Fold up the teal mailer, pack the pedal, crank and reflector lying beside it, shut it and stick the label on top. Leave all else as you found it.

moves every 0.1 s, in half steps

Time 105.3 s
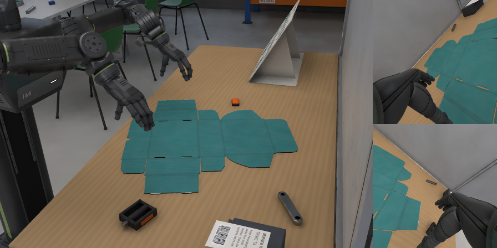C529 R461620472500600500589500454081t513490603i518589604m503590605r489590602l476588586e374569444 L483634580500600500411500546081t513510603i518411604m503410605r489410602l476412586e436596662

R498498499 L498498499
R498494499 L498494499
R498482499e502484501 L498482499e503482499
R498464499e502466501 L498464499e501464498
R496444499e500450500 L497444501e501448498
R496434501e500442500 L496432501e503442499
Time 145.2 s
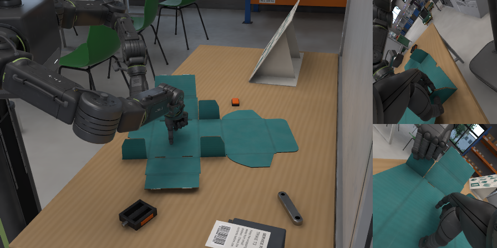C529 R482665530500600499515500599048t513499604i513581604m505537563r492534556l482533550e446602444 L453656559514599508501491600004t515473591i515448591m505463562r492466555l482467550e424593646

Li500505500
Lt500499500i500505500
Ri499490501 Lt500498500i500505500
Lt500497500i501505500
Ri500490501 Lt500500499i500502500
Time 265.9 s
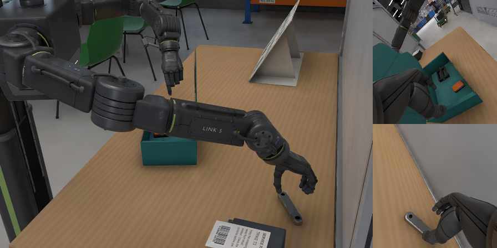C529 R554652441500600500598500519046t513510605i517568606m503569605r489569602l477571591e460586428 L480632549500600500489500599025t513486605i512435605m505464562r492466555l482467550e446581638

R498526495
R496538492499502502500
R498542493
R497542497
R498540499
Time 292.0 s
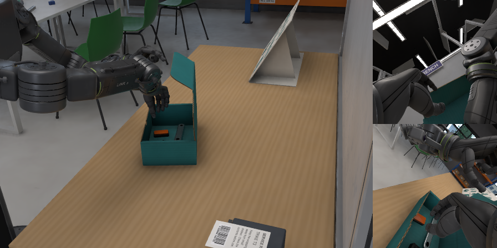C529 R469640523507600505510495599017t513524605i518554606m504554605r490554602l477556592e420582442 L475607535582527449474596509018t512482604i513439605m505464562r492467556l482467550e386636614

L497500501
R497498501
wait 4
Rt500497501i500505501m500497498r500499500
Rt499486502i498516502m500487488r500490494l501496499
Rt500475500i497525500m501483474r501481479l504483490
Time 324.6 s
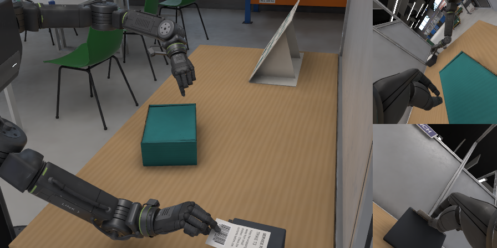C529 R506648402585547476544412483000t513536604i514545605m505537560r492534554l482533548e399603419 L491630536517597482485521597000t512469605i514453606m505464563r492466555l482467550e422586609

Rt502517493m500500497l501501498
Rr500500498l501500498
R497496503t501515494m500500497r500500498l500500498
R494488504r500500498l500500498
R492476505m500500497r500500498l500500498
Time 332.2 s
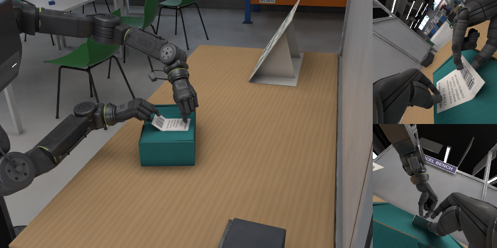C529 R470641518583554511556419481004t512527605i513549605m505538553r491536548l482535544e385642450 L492644518517597482485521597000t514465604i514453606m505464563r492466555l482467550e426594593

R457490501m500499506r500499502l501499504e466518500 Lt498508502
R446492502t502499499m500499504r500497504l500500503e455522501 Lt495509502
R440494501r500498503e450524503 Lt492510502
R452496502t502502499m500500502r500500504l500500501e459518502 Lt491512502
Rt502503499r500500502l500500501 Lt490513502
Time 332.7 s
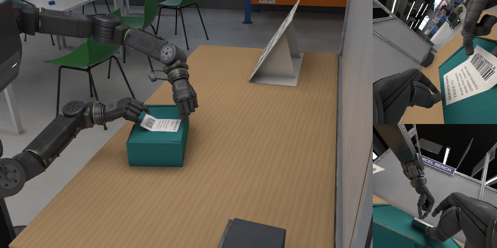C529 R462640518583554511555419481015t513519604i513555605m505537559r492533553l481534548e378645450 L492644518516597482485521597000t518464603i514453606m505464563r492466555l482467550e426594593

R487498500t501503500m500500502 Lt490513503
Rr500500501 Lt497504501
R496498499t499502501m500500501 Lt502496499
Rl501499501 Lt504493499
Lt503495499
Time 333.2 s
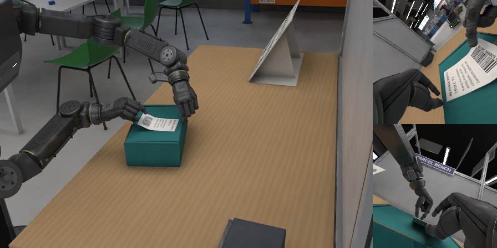C529 R459640518583554512556419481011t514523604i513555605m505537562r492534556l482534549e376646450 L492646518517597482485521597000t511471605i514453606m505464563r492466555l482467550e426595593

hold
R499500497t498501500
R497500497
R497500497
Rt498500500
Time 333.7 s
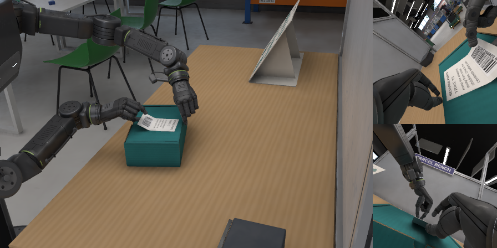C529 R459640518583554512556419481010t513524604i513555605m505537562r492534556l482533550e376646450 L492646518517597482485521597000t512469605i514453606m505464563r492466555l482467550e426595593

hold
R498500499t498500500
hold
Rt498500500
hold
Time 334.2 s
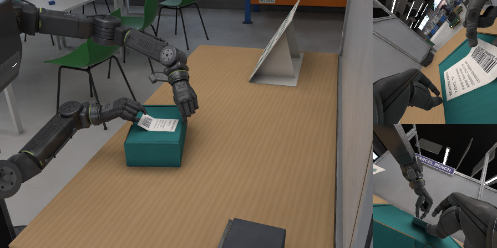C529 R459640518583554512556419481010t513524604i513555605m505537562r492534556l482533550e376646449 L492646518517597482485521597000t512469605i514453606m505464563r492466555l482467550e426595593

L498492499
L500480500
Rt499500500 L486472493501502498500
L461470479499508497500
L438478473499512497500
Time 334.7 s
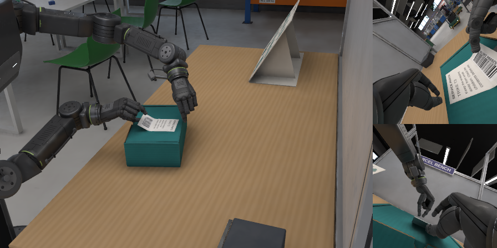C529 R459640518583554512556419481010t512523605i513555605m505537562r492534556l482533550e376646449 L492643518517597482485521597000t512469605i514453606m505464563r492466555l482467550e426593595

L427494480e494488534
Rt499500500 L435506491
L451516499
Rt501500500 L470520502
L485520501
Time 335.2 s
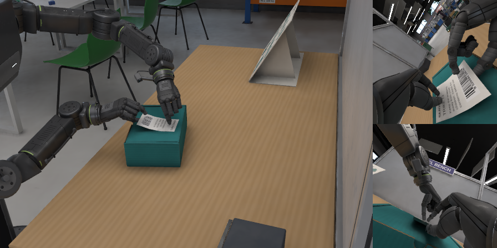C529 R459640518583554512556419481011t512523605i513555605m505537562r492534556l482533550e376646449 L480643515517597481490521597000t512469605i514453606m505464563r492466555l482467550e425592601

R500500500498500506500 L494516500
R500500500495498515500 L496512499
R502500501492496527500 Lt502501501
R504500501492496533500e505504515 Lt503502501
R504500501491496537500e499510525
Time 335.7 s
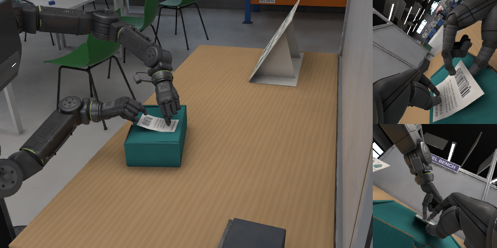C529 R459641518577563511564425484010t512523605i513555605m505537562r492534556l482533550e377646450 L479644515517597480490521597000t511467604i514453606m505464563r492466555l482467550e424592601

R502500501491496537500e494514534 Lt504503501
R499498502490494534500e494514538
R497498503490494534500e493512542 Lt504504501
R493498502491494531500e492514546 Lt505504501
R489498502492496529500e490512550
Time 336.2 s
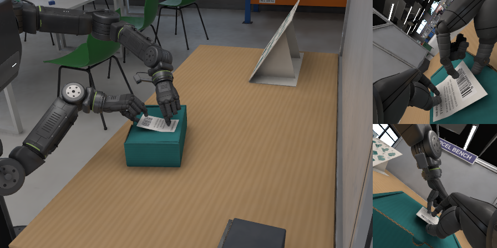C529 R459641518559580508581442491010t512523605i513555605m505537562r492534556l482533550e376648457 L480644515517597481490521597000t511467604i514453606m505464563r492466555l482467550e424592601

R489498500494498523500e491512542 Lt505504502
R491498501e493506530 Lt505505502
hold
Lt506505502
Lt506506502
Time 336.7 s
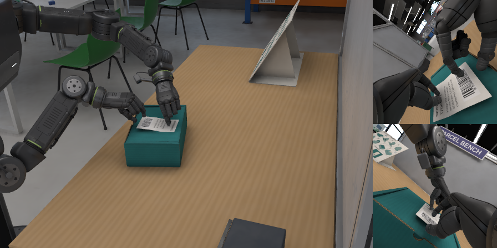C529 R457641519551586506586450493010t512523605i513555605m505537562r492534556l482533550e374650463 L480644515517597480490521597000t511467604i514453606m505464563r492466555l482467550e424592601

hold
hold
R472502494500484494500e471506468 Lt507506502
R444506490500468487500e445506435
R419508488502456484500e425500402
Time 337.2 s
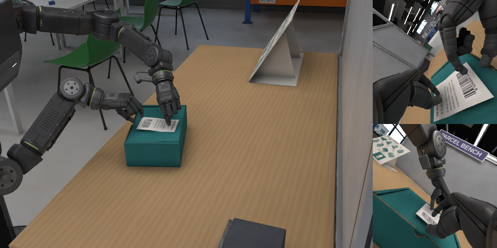C529 R454642518552585509585448499010t512523605i513555605m505537562r492534556l482533550e371650459 L480644515517597480490522597000t512467604i514453606m505464563r492466555l482467550e424592601

R413512487502452482500 Lt507507501
R423526489502454484500
R440544491501460485500 Lt507507501
R469562493502472490500
R498572495 Lt507507502
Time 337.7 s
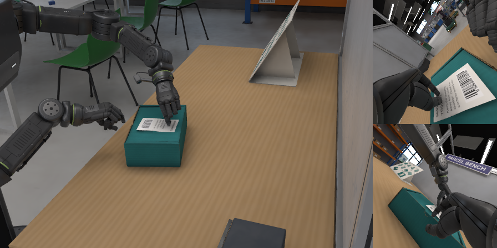C529 R441647517556579525576439521010t512523605i513555605m505537562r492534556l482533550e358647440 L480644515517597481490521597000t512468604i514453606m505464563r492466555l482467550e424592601

R520560497
R530542498e506502507 Lt508507502
R524520498
hold
hold
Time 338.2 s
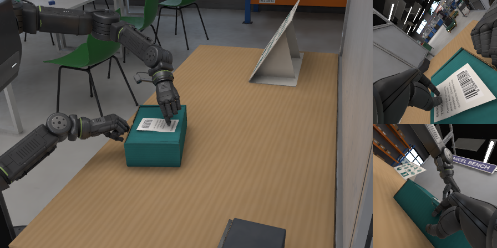C529 R445655516556578527575438523010t512523605i513555605m505537562r492534556l482533550e358647439 L480644515517597480490521597000t512468604i514453606m505464563r492466555l482467550e425592601

Lt508507502
R500500500
hold
L494510500
L482510502
L471510504t509507502
L460510505
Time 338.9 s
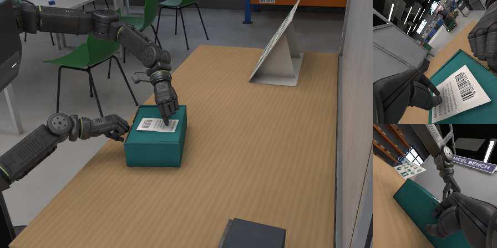C529 R446655516556578527575438523010t512523605i513555605m505537562r492534556l482533550e358647440 L478644515517597480490521597000t514467604i514453606m505464563r492466555l482467550e424592602

L456510505
L455512507t506509502
L455512507
L454512509501502503500e491492524
L455510507t505511503e492488523
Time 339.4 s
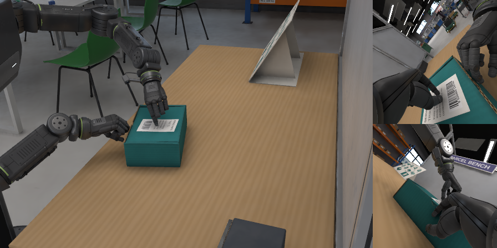C529 R446655516556578527575438523010t512523605i513555605m505537562r492534556l482533550e358647440 L470645516517597480491521597000t515467604i514453606m505464563r492466555l482467550e423590607

L455510507e492490521
L455510507t504511503e493490519
L454512509e493488519
L457512508t504511502e494488517
L466510507e496494511
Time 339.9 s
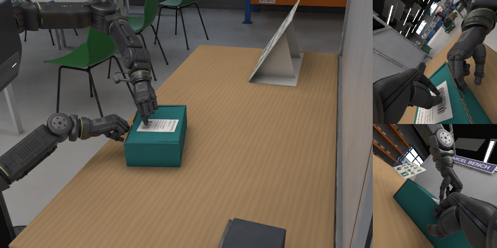C529 R446655516556578527575438523010t512523605i513555605m505537562r492534556l482533550e358647440 L462645517517597480491521597000t512468604i514453606m505464563r492466555l482467550e421586611

Le495504509
L489510502
hold
hold
Lt506510502
R497498501t500497500i500503500 L496508501t506513502i499497500
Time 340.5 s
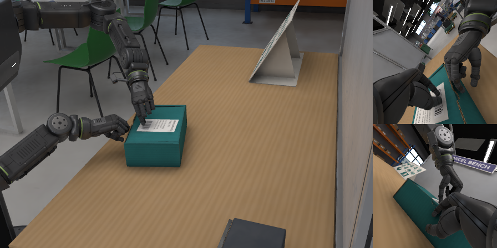C529 R446655516556578527575438523011t512523605i513556605m505537562r492534556l482533550e358646440 L461645518517597481491521597000t512468604i514453606m505464563r492466555l482467550e421586612

R489492502t500491500i500509500 L496496501t507520501i499492500
R480482503t500490500i499510500 L497482503t506527500i499487500
R480456503i499510500 L500462506t505532499i499484500
R485428501 L500446511t502526497
R495410490i500501500e540488483 L501432515t497502500e493464519
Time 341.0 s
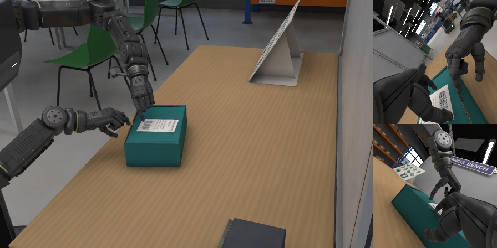C529 R443648517556578527575438523027t512513605i512567605m505537562r492534556l482533550e359646439 L460639519516597481491521597040t518502603i512435606m505464563r492466555l482467550e420584613

R504406478e561472463 L503426522t496489501
R513418460500498500500e601416409 L504432536t496486501
R520432446i500499500e642340362 L506440547
R526448429e651276344 L510452561t498496500
R532458412e622246364 L511456568
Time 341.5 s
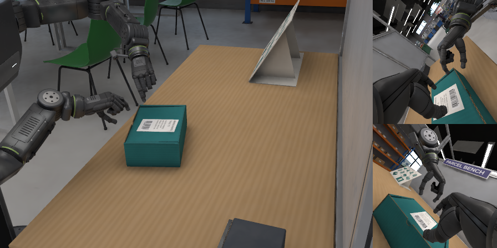C529 R446634509556578528574437525026t512513605i512566605m505537562r492534556l482533550e379627422 L462627527517597481491521597026t513488605i512434605m505464563r492466555l482467550e417578620

R535460400e575254395 L511460574
R537460394499504502500e529282421 L512460579
R535458393e495320445 L512462579
R535458398e470358455 L512462579
R527466420e467402469 L510470561
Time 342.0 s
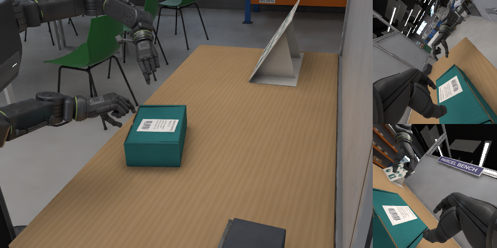C529 R453627490556578527575438524026t512513605i512566605m505537562r492534556l482533550e387587405 L465620542517597481491521597026t512487605i512434605m505464563r492466555l482467550e410577629

R515478452 L505482538
L502492518
hold
hold
R498498499
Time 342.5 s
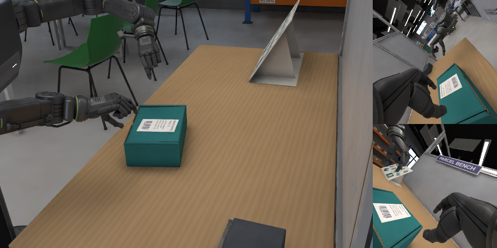C529 R455625486556578527575438523026t512513605i512566605m505537562r492534556l482533550e383580403 L465618545516597481491521597026t512487605i512434605m505464563r492466555l482467550e408577631

hold
hold
hold
hold
hold
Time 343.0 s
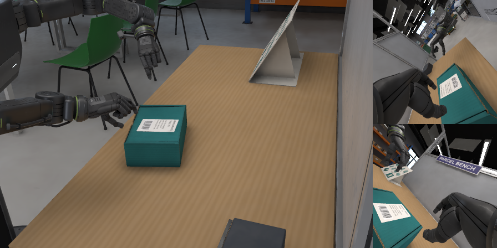C529 R455625486556578527575438523026t512513605i512566605m505537562r492534556l482533550e383580403 L465618545516597481491521597026t512487605i512434605m505464563r492466555l482467550e408577631

done
